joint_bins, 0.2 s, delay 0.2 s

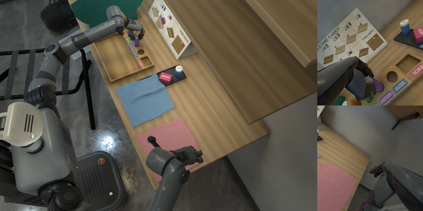R joints 56 75 -21 108 -107 93 -142, 536 -218 263, 0 0 -100, 100 0 0, 96, tips 17 -13 122, 29 106 123, 6 107 125, -18 107 121. L joints 23 72 -6 83 69 -69 2, 606 555 97, -2 2 -100, -100 0 2, 23, tips 17 -26 123, 25 -66 125, 6 -66 125, -14 -43 56. Torso joints 543. Base. Camera 352 -384 1207, 17 39 -90, 93 -37 2

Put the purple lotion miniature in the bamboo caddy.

128 128 128 128 128 128 128 255 128 128 128 128 128 128 128 128 128 128 128 128 127 127 127 128 127 130 128 21 128 128 128 128 128 128 128 128 128 128 128 128 128 128 128 128
